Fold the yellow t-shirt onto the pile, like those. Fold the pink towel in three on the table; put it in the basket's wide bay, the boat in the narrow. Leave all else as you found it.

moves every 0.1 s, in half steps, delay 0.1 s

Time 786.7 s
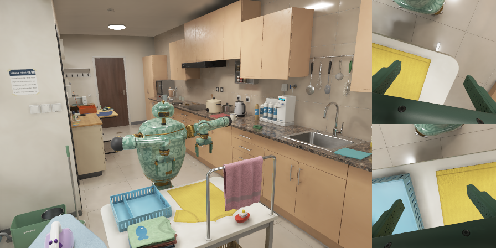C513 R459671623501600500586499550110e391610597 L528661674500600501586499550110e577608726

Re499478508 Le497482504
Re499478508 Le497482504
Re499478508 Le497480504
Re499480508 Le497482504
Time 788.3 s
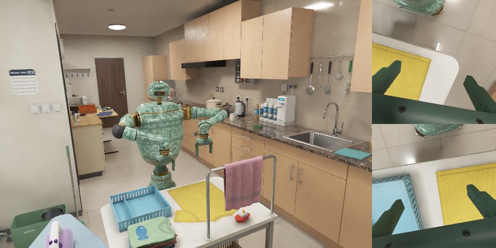C513 R459671623501600500586499550110e393592604 L527661674500600501586499550110e573592728

Re503486507 Le496486501
Re501486506 Le496488501
Re501488504 Le496488501
Re501492504 Le498490502
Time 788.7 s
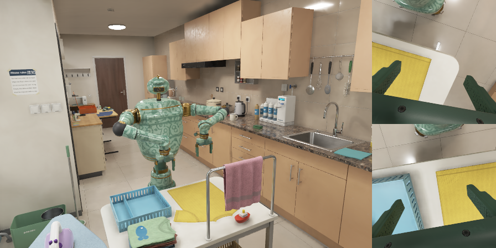C513 R459671623501600500586499550110e394588606 L528661674500600501586499550110e572588728

R500496502
Re500492502 L500496500e498492502
Le500494502
hold
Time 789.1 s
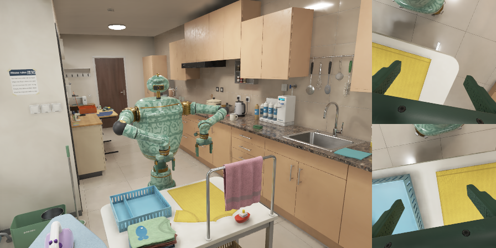C513 R459671623501600500586499550110e394587606 L528660674500600501586499550110e571587728

hold
hold
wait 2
E501506
E506526
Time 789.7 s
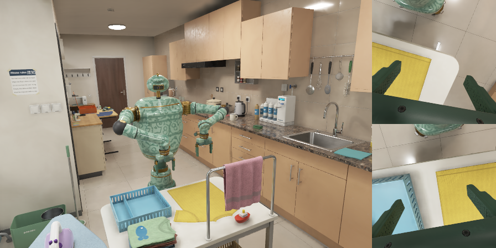C513 R459671623501600500586499550110e394587607 L528660674500600501586499550110e571586728

E514555
E520578
E521582
E516563
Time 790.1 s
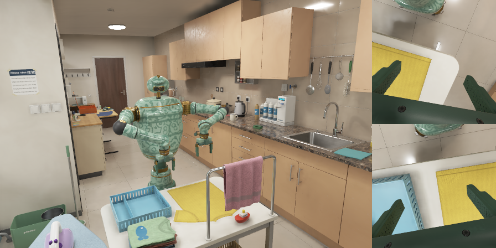C513 R459671623501600500586499550110e394587607 L528660674500600501586499550110e571586728

hold
hold
hold
hold
